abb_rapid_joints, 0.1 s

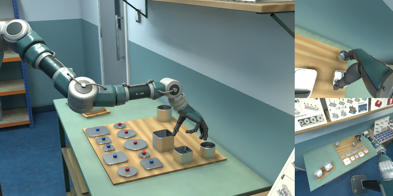R joints -43 44 70 65 48 -60 20, 67 -792 929, 6 13 -99, 13 -98 -12, 96, tips 15 -12 123, 21 106 124, 4 95 126, -13 106 122, -16 29 91. Torso joints 825. Base. Camera -1221 -682 1510, 95 4 -32, 3 -100 -2
MoveAbsJ [-42.5,43.7,70.0,65.0,48.2,-59.7,20.3], vmax, fine, tool0;
g_MoveTo 96.0;
Set_thumb [15.3,-12.1,123.0];
Set_index [21.5,105.9,124.1];
Set_middle [4.2,95.2,125.6];
Set_ring [-12.7,106.4,121.8];
Set_little [-15.9,29.5,91.0];
Set_torso [824.7];
Set_base [0.0,0.0,0.0];

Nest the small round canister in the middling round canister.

MoveAbsJ [-38.9,46.7,66.5,61.8,41.8,-60.3,30.7], vmax, fine, tool0;
Set_thumb [15.3,-12.2,123.3];
Set_index [21.4,105.9,124.5];
Set_middle [4.1,95.7,125.9];
Set_ring [-12.7,106.6,121.7];
Set_little [-15.9,28.4,88.0];
Set_base [0.1,0.0,0.0];
